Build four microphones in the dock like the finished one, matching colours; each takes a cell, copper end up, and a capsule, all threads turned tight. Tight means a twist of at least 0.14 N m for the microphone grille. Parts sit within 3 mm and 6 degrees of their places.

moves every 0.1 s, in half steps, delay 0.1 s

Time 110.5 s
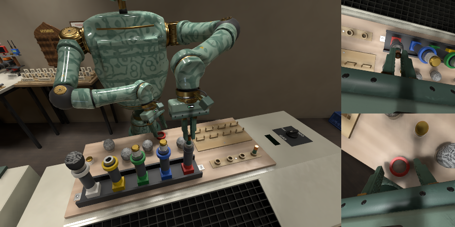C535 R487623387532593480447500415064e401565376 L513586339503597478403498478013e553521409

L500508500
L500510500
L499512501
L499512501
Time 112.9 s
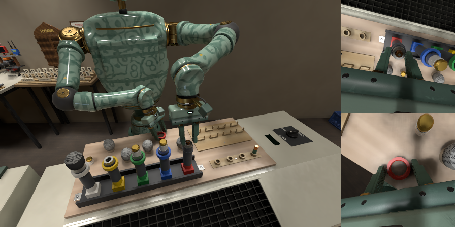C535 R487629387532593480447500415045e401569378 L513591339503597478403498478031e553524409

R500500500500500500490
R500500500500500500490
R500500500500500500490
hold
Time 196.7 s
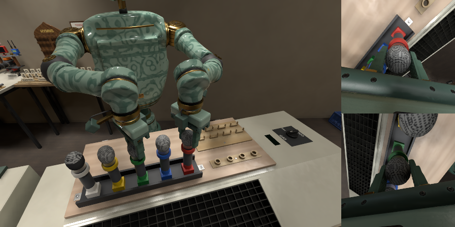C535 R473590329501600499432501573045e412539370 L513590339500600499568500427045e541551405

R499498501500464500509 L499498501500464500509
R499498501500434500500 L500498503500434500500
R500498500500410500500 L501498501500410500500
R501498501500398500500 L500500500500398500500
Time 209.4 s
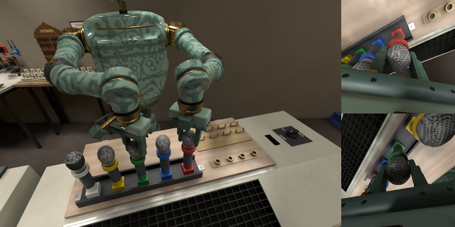C535 R473591329500600499414501551044e412541370 L513590339499600499586500449045e542550405

R499498501500500500500 L499498501500500500500
R500498500500498500500
hold
hold
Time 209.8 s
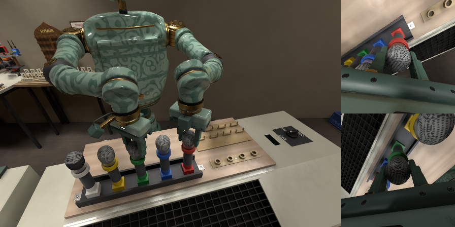C535 R473591329501600499414501551044e412541370 L513590339500600499586500449045e542550405

hold
R499498501500514500500 L499498501500512500500
R499498501500528500500 L499498501499522501500
R499498501500536500500 L499498501499530501500
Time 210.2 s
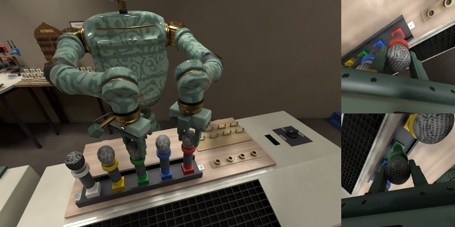C535 R473591330500600499418501557045e412541370 L513590339499600499583500444045e542551405

R499498501500536500500 L499498501500530500500
R497498500500524500500 L499498501500522500500
hold
R497498500
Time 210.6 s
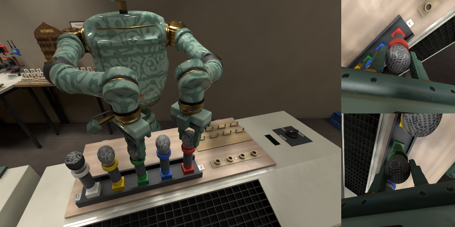C535 R473591330501600500428501569045e412540370 L514590339499600499575500434045e541551405

R497498500499504501500
hold
hold
R499498501500502500518 L497498500500502500518
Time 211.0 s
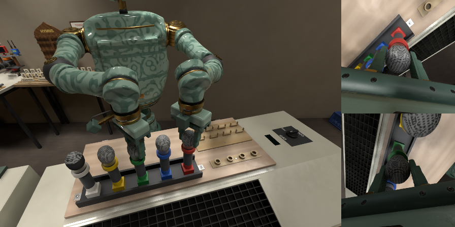C535 R473591330500600499428501570045e412540370 L514590339499600499575500434045e541551405

hold
hold
L501500501
R501496501 L501498501
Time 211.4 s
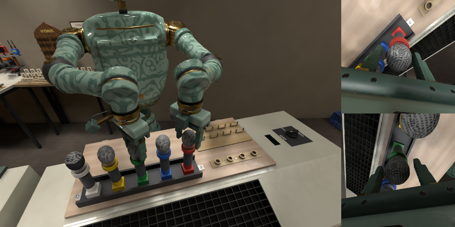C535 R473590330500600499429501570063e412540370 L513590339499600499574500433063e541551405

R500486500 L501488501
R499470501 L500472503
R496444504 L501452514
R494424513 L500434530
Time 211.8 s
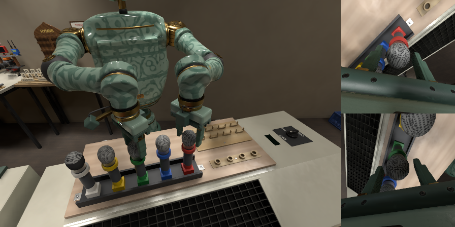C535 R472584330500600499429501570063e412537370 L513585340499600499574500433063e543548405

R479428541 L501432555
R462446568 L504440576
R454458580 L504448582
R458462573e430456493 L502454575503500500500
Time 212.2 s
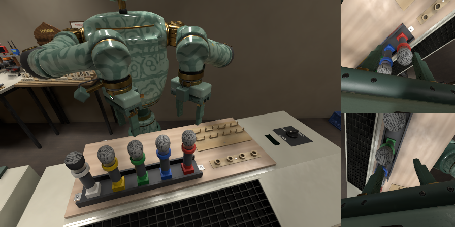C535 R466571342501600498429502570063e399529367 L514572354499600498574499433063e555540411

R470474554e453454498 L501466555
R480486533e469466501 L502480534
R489492517e489480501 L499490516
R496496507e493484502 L500496506
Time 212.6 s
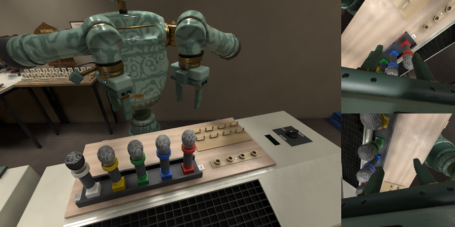C535 R462567350501600499429501570063e391522367 L514567362499600499574500433063e560535414

L500498503
hold
hold
hold
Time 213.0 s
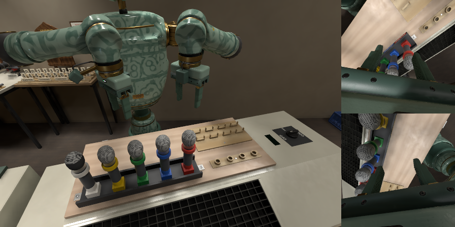C535 R462567350500600499429501570063e391521367 L514567362499600499574500433063e560535414

hold
hold
hold
hold
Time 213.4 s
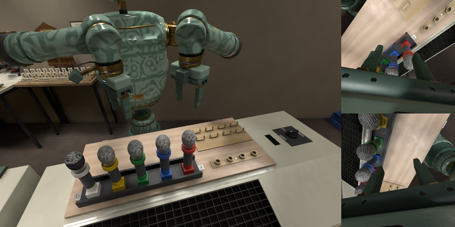C535 R462567350500600499429501570063e391521367 L514567362499600499574500433063e560535414

hold
hold
hold
hold
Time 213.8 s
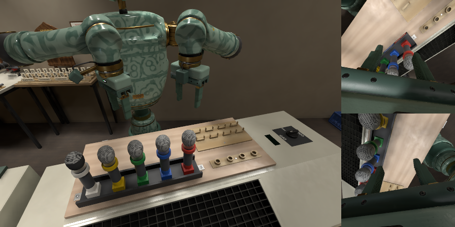C535 R462567350500600499429501570063e391521367 L514567362499600499574500433063e560535414

done
